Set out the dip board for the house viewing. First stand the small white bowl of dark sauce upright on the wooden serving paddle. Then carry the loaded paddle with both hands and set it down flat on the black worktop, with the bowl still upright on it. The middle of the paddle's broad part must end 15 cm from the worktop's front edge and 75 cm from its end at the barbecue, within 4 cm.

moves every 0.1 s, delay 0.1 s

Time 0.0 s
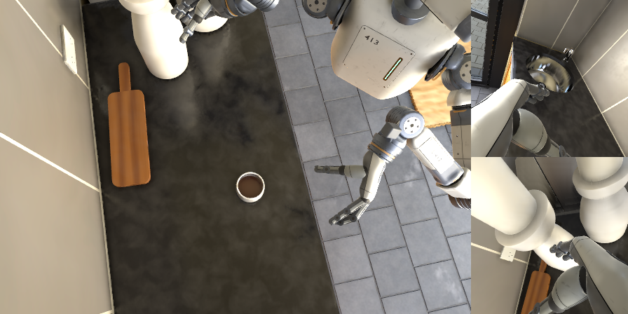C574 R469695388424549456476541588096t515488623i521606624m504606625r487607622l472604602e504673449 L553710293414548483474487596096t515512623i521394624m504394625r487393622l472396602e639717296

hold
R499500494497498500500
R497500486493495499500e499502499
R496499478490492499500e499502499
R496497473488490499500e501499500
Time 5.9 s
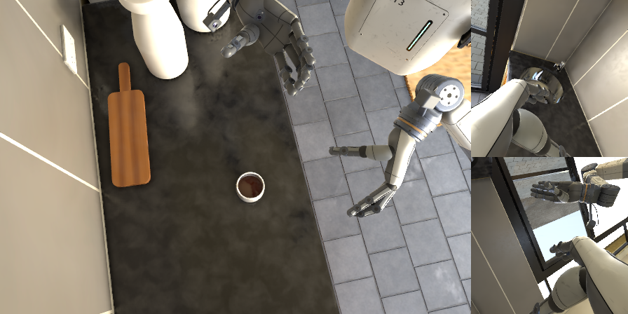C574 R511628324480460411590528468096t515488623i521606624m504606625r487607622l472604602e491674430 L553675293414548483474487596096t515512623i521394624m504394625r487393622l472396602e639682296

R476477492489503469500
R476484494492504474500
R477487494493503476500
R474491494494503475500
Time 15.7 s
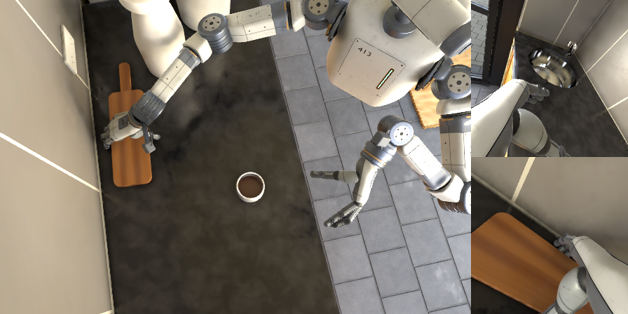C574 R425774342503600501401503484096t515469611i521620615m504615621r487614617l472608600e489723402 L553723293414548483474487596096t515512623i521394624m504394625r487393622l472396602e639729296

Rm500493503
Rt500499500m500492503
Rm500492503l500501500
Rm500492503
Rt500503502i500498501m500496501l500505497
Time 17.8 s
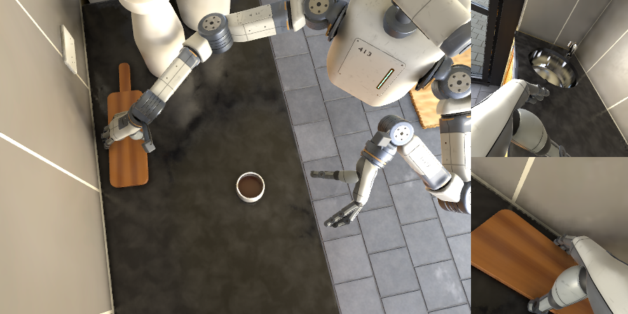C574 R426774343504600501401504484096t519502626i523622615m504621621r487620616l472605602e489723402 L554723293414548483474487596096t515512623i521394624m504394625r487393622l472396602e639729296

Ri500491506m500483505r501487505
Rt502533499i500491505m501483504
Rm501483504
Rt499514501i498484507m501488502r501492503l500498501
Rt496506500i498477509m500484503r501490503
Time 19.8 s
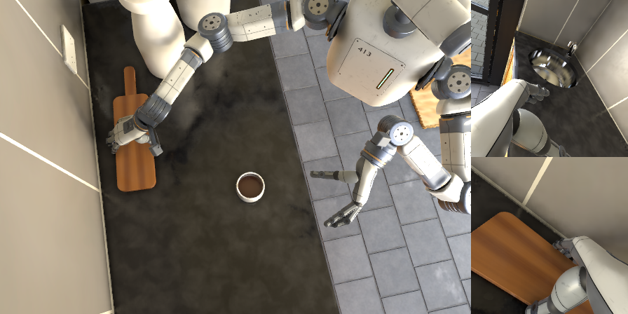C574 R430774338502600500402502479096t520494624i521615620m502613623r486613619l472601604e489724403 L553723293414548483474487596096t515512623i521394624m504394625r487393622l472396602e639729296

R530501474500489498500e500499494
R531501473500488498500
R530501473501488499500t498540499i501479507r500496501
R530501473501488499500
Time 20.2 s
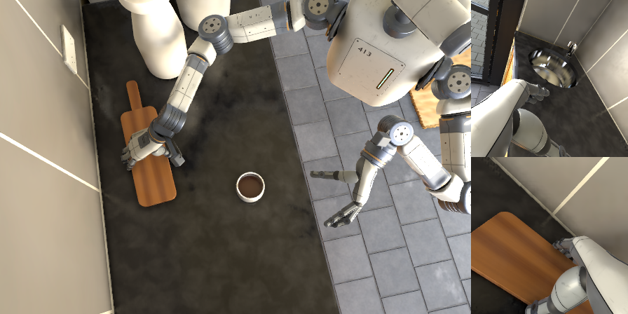C574 R442774328502600501407502464096t520495624i521615620m502613623r486613619l472601604e489724401 L553723293414548483474487596096t515512623i521394624m504394625r487393622l472396602e639729296

R530501473501488499500
R530501473500488499500t497540499i502479507m502485503r501497501
R530501474500488499500
R530501474501488499500
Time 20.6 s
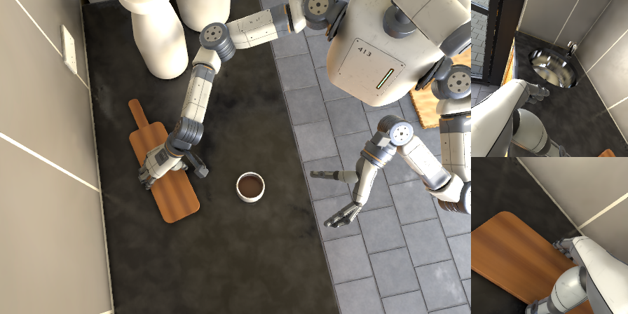C574 R456774316502600501414502449096t520495624i521615620m502614623r486613619l472601604e490726396 L553723293414548483474487596096t515512623i521394624m504394625r487393622l472396602e639729296

R530501474501488499500e504499483
R529502473501488499500i501480507
R529502474501488499500t497541498
R529502474501489499500
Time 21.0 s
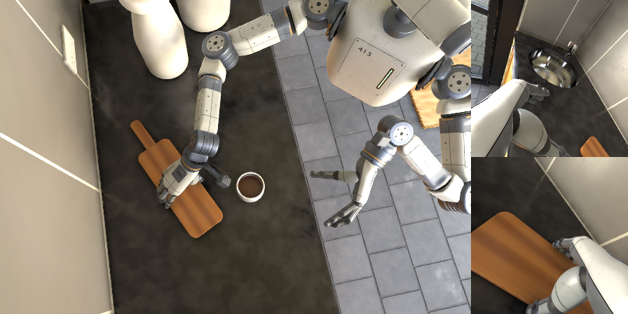C574 R468774305502600502424502435096t519495624i522616620m503614623r486614618l472601604e492726389 L553723293414548483474487596096t515512623i521394624m504394625r487393622l472396602e639729296

R528502475501489499500i502481506r500497501
R523502479501490499500
R519502483501492499500
R513501489501494499500
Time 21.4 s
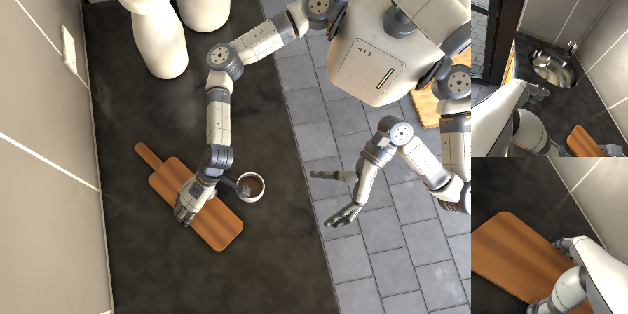C574 R480774295501600502435502424096t518496624i522616619m503615623r486615618l472601604e496727382 L553723293414548483474487596096t515512623i521394624m504394625r487393622l472396602e639729296

R508501493501496499500
R504501497
hold
Rt500541498i501482507m501483503
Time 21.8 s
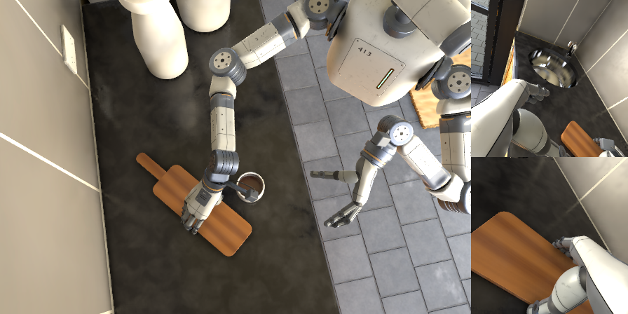C574 R484774291502600502439503421096t518496624i522616619m503615623r486615618l472601604e497727379 L553723293414548483474487596096t515512623i521394624m504394625r487393622l472396602e639729296

hold
Rt499531501i501487505m500487502r500497501
Rt500510501i500495502m500496501r500499500l500501500
Rt500499500i500500499m500501499r500501499
Rt500497500i500503498m500503498r500503498l500502499
Rt500496500i500504497m500504497r500505497l500504498
Rt499483494i500510491m501509491r501513489l500515488
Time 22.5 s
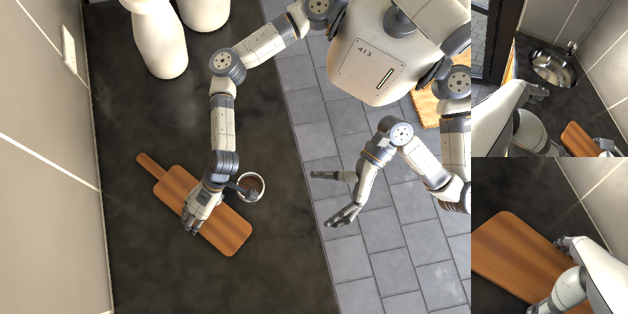C574 R484774292502600503440503420096t518493624i522619617m502618621r486617616l472603603e497727379 L553723293414548483474487596096t515512623i521394624m504394625r487393622l472396602e639729296

R499500500t499476487i500512488m501511489r501510491l500514489
Rt501480488i500507493m501507493
Rt499490492i499498501m501500499r501499501
Rt498498498i499495505m501497502r501497502l499504496
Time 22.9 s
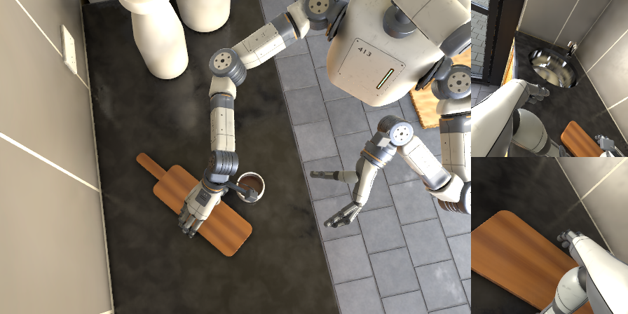C574 R484774292502600503440504420096t518469613i522630607m503628611r487628607l472615594e497727379 L553723293414548483474487596096t515512623i521394624m504394625r487393622l472396602e639729296

Rt497500500l499504496
Ri500498502m500499501r500499501l499504496
Rl499504496
hold
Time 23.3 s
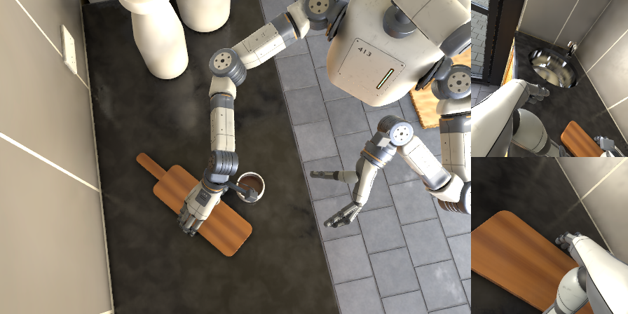C574 R484774292502600503440504420096t515469612i521625612m504625613r488625609l472618591e497727379 L553723293414548483474487596096t515512623i521394624m504394625r487393622l472396602e639729296

hold
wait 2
R499497500
R498494501 L499500500
R496490504499500500500 L496502501500501499500
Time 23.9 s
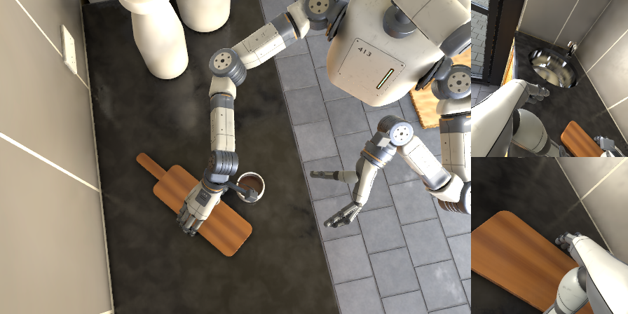C574 R484774292502600503440504420096t515469612i521624612m504625613r488625609l471620589e497727379 L553723293414548483474487596096t515512623i521394624m504394625r487393622l472396602e639729296

R492486507499500499500 L492505503499502499500
R485484512497500497500 L484510507498504498500
R478485516495501495500 L476515510498505497500
R471489523494501493500e488495528 L469519512498507495500
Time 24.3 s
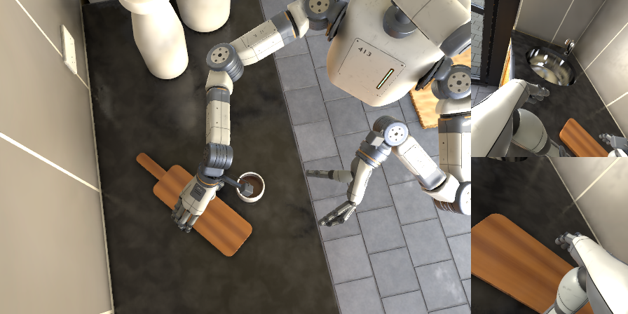C574 R480768294504600501440503420096t515469612i521624612m504625613r488625609l471620589e495725382 L550725295414549485477489597096t515512623i521394624m504394625r487393622l472396602e636730296

R466491527493501492500e489496532 L465522513497508495500
R462492529491501491500e491498531 L463523514497509495500
R461493529491501490500e494498528 L462523515497509494500
R460493530491502490500 L462523515497509494500
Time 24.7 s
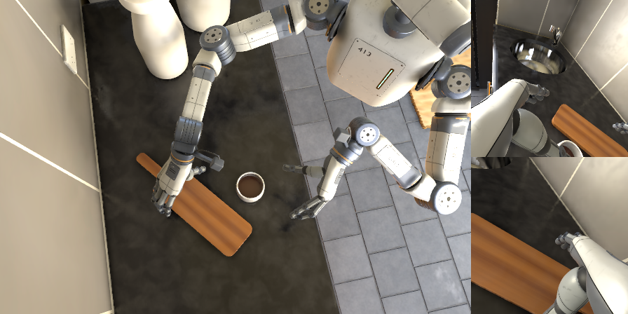C574 R467764305516598490439502421096t515469612i521624612m504625613r488625609l471620589e490724395 L535734300417555493488494599096t515512623i521394624m504394625r487393622l472396602e626734297

R461494529491502491500 L463523515497509495500e474502507
R466495526492501492500 L468520513497507496500e478501507
R472496522493501493500 L473516511498506496500e480501507
R481498515495501495500 L482512508499504497500e487501505
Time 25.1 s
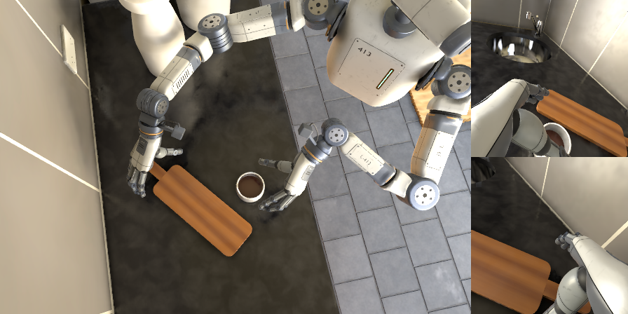C574 R450761316529593477437500422096t515469612i521624612m504625613r488625609l471620589e489723402 L519744307421561501500499600096t515512623i521394624m504394625r487393622l472396602e614735300

R488498510 L489507505499503498500
R495499504499500499500 L495503502
hold
L500500500
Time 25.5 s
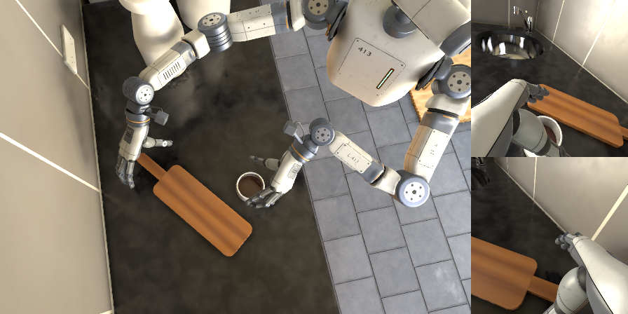C574 R445760321534590472437500422096t515469612i521624612m504625613r488625609l471620589e489723402 L514748309423564504505500600096t515512623i521394624m504394625r487393622l472396602e610735302

R500500500
L500501500
L501505499
L502512499
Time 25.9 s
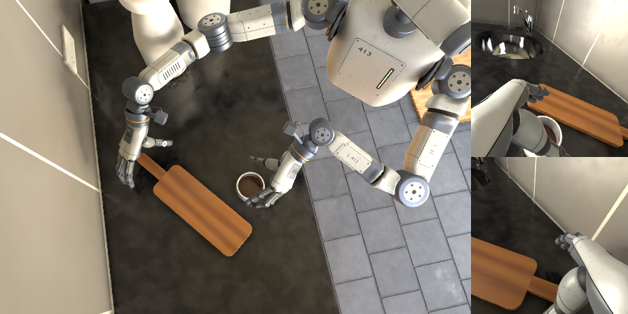C574 R445760321534590472437500422096t515469612i521624612m504625613r488625609l471620589e489723402 L513748309423564504505500600096t515512623i521394624m504394625r487393622l472396602e610735302

L502520499
L501526499
L501528500e507511503
L501526501e505509503
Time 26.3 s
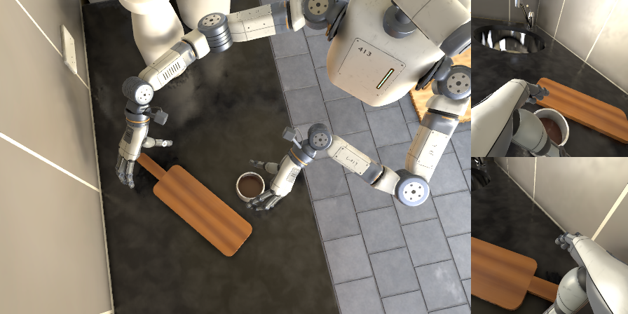C574 R445760321534590472437500422096t515469612i521624612m504625613r488625609l471620589e489723402 L514757309423564504505500600096t515512623i521394624m504394625r487393622l472396602e612740303

L500520500
L500513499
L500506500
hold
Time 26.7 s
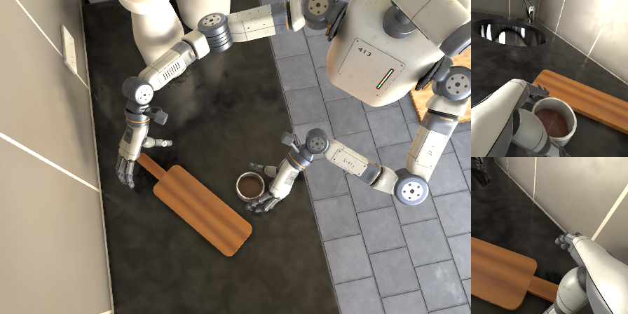C574 R445760321534590472437500422096t515469612i521624612m504625613r488625609l471620589e489723402 L514765309423564504505500600096t515512623i521394624m504394625r487393622l472396602e614743304

hold
Lt500496501i500505501m500505500r500505500l500503502
hold
Lt500496501i500507501m500505500r500505500l500503502
Lt500494500i500505500m500505500r500505500l500504502
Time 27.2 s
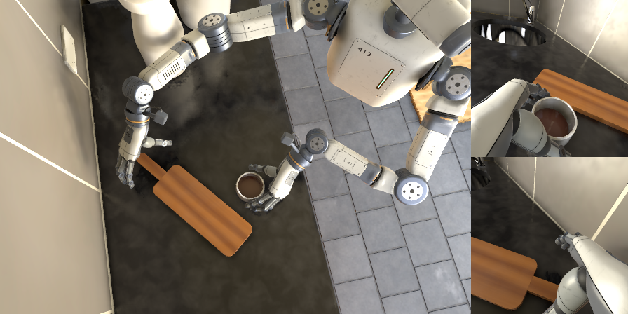C574 R445760321534590472437500422096t515469612i521624612m504625613r488625609l471620589e489723402 L514765309423564504505500600094t515508624i521399625m504398625r488398622l472398604e614743305

Lt500494500i500505500m500505500r500505500
Lt500495500i500504500m500505500r500505500l500503501
Lt500495500i500505500m500505500r500505500
Lt500494500i500505500m500505500r500505500
